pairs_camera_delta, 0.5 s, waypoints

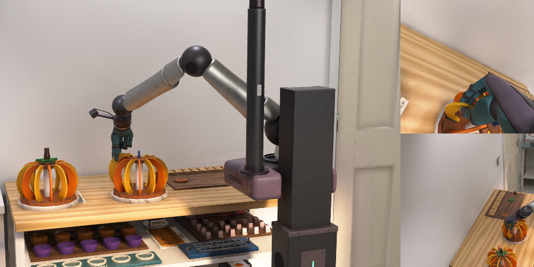R -309 86 2419, -9 98 17, -8 -17 98, 3, tips 14 38 125, 24 55 126, 6 56 126, -10 41 61, -22 40 55. Base. Camera 637, 0 -99 -17

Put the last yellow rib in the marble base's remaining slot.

position x=-1 y=+5 z=+0 rotation rx=+0.0 ry=+0.0 rz=-0.1 grip=-3 thumb thumb_x=+0 thumb_y=+5 thumb_z=-2 index index_x=-1 index_y=-2 index_z=-1 middle middle_x=+0 middle_y=-2 middle_z=-1 ring ring_x=+0 ring_y=-1 ring_z=+1 little little_x=+0 little_y=+0 little_z=+0 | base forward=-1 left=+0 turn_left=+0.0
